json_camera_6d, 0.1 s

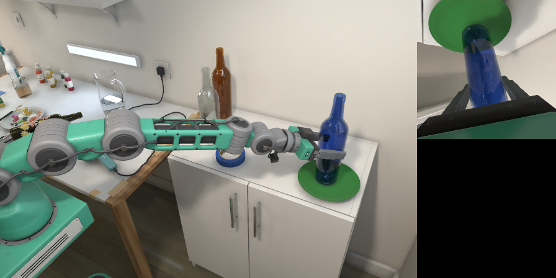R 386 23 1019, 93 10 36, -24 -57 78, 78. Camera 826, -9 -79 -61
{"arm": {"position": [0.386, 0.023, 1.019], "rotation": [-0.282, 0.814, 0.508, -0.244, -0.573, 0.782], "gripper": 0.078}}

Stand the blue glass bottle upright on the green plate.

{"arm": {"position": [0.388, 0.026, 1.016], "rotation": [-0.277, 0.814, 0.511, -0.242, -0.573, 0.783], "gripper": 0.069}}
